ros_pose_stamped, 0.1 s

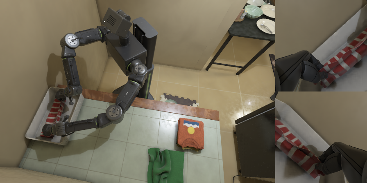R 590 12 929, 21 -15 -97, 78 -57 26, 0, tips 14 32 104, 18 43 106, 2 43 104, -10 38 102, -23 40 92. L 720 175 929, 20 -16 -97, -75 61 -26, 0, tips 15 -30 105, 18 -42 105, 4 -40 105, -11 -38 102, -23 -40 92. Base. Camera 406 658 1909, -27 -38 -89, -83 55 2
right_pose: {position: {x: 0.5905, y: 0.0118, z: 0.9291}, orientation: {x: 0.884, y: 0.448, z: 0.061, w: 0.114}}
right_gripper: {position: 0.0000}
right_thumb: {thumb_x: 0.0137, thumb_y: 0.0321, thumb_z: 0.1045}
right_index: {index_x: 0.0176, index_y: 0.0434, index_z: 0.1059}
right_middle: {middle_x: 0.0023, middle_y: 0.0431, middle_z: 0.1044}
right_ring: {ring_x: -0.0104, ring_y: 0.0380, ring_z: 0.1020}
right_little: {little_x: -0.0235, little_y: 0.0398, little_z: 0.0920}
left_pose: {position: {x: 0.7196, y: 0.1755, z: 0.9291}, orientation: {x: -0.425, y: 0.896, z: -0.117, w: 0.055}}
left_gripper: {position: 0.0000}
left_thumb: {thumb_x: 0.0150, thumb_y: -0.0300, thumb_z: 0.1050}
left_index: {index_x: 0.0180, index_y: -0.0418, index_z: 0.1054}
left_middle: {middle_x: 0.0039, middle_y: -0.0397, middle_z: 0.1048}
left_ring: {ring_x: -0.0107, ring_y: -0.0383, ring_z: 0.1020}
left_little: {little_x: -0.0233, little_y: -0.0399, little_z: 0.0921}
base: {forward: 0.0000, left: 0.0000, turn_left: 0.000}

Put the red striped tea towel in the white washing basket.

right_pose: {position: {x: 0.5870, y: 0.0158, z: 0.9243}, orientation: {x: 0.885, y: 0.449, z: 0.060, w: 0.110}}
right_thumb: {thumb_x: 0.0179, thumb_y: 0.0677, thumb_z: 0.0835}
right_index: {index_x: 0.0155, index_y: 0.0211, index_z: 0.0945}
right_middle: {middle_x: 0.0039, middle_y: 0.0349, middle_z: 0.1003}
right_ring: {ring_x: -0.0102, ring_y: 0.0386, ring_z: 0.1024}
left_pose: {position: {x: 0.7166, y: 0.1789, z: 0.9245}, orientation: {x: -0.425, y: 0.897, z: -0.112, w: 0.053}}
left_thumb: {thumb_x: 0.0177, thumb_y: -0.0677, thumb_z: 0.0831}
left_index: {index_x: 0.0148, index_y: -0.0197, index_z: 0.0930}
left_middle: {middle_x: 0.0045, middle_y: -0.0315, middle_z: 0.0999}
left_ring: {ring_x: -0.0106, ring_y: -0.0384, ring_z: 0.1017}
left_little: {little_x: -0.0232, little_y: -0.0398, little_z: 0.0921}
